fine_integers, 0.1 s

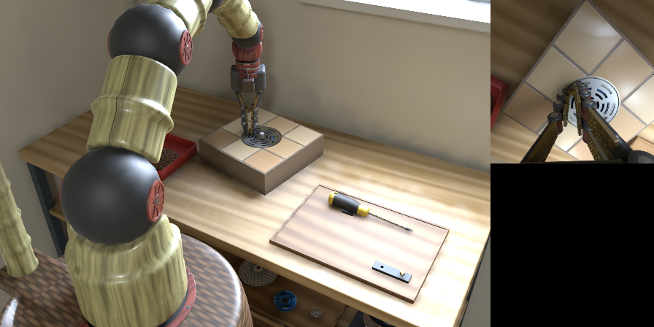R 743 285 89, 0 0 -100, 56 -83 0, 8. Base. Camera -290 -450 849, 66 48 -57, 57 -82 -3
74276,28453,8921,-30045,-9118,24,763,0,0,0

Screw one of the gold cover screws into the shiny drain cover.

74340,28375,9109,-29895,-9790,-64,2263,2,3,0
